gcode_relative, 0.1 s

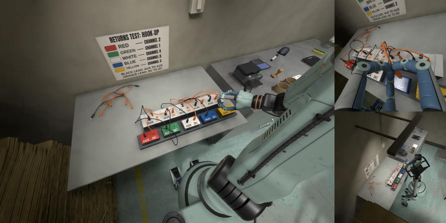R 305 -176 1045, 70 51 -49, 0 -70 -72, 1, tips 0 -3 133, 11 7 133, -7 5 133. Base. Camera 39 188 1503, 51 -17 -85, -31 -95 0

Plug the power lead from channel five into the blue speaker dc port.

G91 G1 X-1.6 Y0.5 Z-8.9 A1.9 B-0.3 C-1.5 S0.0
